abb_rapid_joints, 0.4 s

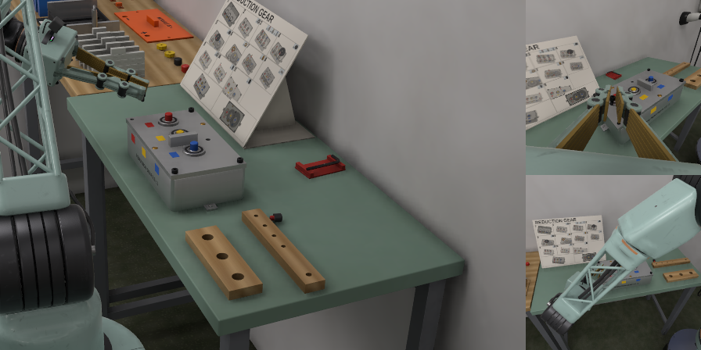R joints 5 45 98 -59 89 -17, 682 -343 164, -47 -82 -32, -79 55 -26, 12. Torso joints 26. Base. Camera -1006 162 869, 80 -39 -46, -41 -91 5
MoveAbsJ [4.5,45.3,97.5,-59.1,89.5,-17.0], vmax, fine, tool0;
g_MoveTo 11.7;
Set_torso [26.0];
Set_base [0.0,0.0,0.0];

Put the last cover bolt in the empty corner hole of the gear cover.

MoveAbsJ [2.3,50.1,96.0,-60.2,94.2,-29.2], vmax, fine, tool0;
g_MoveTo 0.0;
